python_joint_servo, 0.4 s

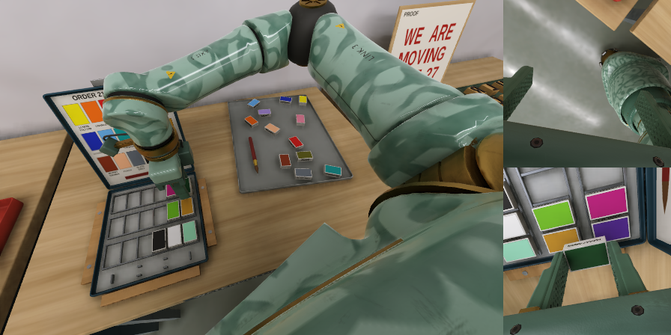R joints 109 25 -101 110 -115 98 -14, 442 -71 64, -1 -2 -100, 93 -38 -1, 43. L joints 29 132 -17 131 148 -81 44, 324 403 193, 0 0 -100, 0 -100 0, 110. Torso joints 249. Base. Head -39 53. Camera 162 -47 435, 47 -38 -80, -63 -78 0
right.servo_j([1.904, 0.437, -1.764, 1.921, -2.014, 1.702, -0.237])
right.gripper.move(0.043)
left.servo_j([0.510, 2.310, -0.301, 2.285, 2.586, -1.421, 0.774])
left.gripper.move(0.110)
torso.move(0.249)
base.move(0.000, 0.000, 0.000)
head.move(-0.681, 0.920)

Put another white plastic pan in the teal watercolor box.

right.servo_j([1.861, 0.222, -1.745, 1.768, -2.025, 1.693, -0.158])
right.gripper.move(0.030)
left.servo_j([0.510, 2.310, -0.302, 2.285, 2.586, -1.421, 0.773])
head.move(-0.678, 0.920)
